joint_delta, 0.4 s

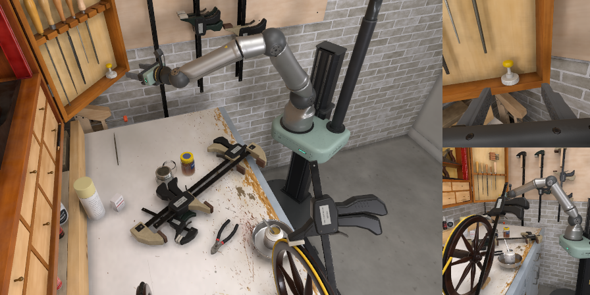R joints 8 30 -24 86 -92 40 -63, 608 -445 360, 28 -95 -14, -96 -28 -1, 70. Torso joints 539. Base. Camera 1146 624 1012, -50 -53 -69, -72 69 0

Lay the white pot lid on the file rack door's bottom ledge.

R499499501501503503497500 B500500500
